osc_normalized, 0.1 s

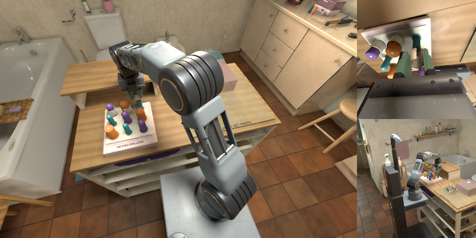R 506 239 146, -1 0 -100, 4 -100 0, 28. Base. Camera 11 152 620, 56 -12 -82, -20 -98 0

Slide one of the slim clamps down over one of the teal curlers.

[0.000, 0.001, -0.031, 0.000, 0.000, 0.000, 0.98, 0.000, 0.000, 0.000]
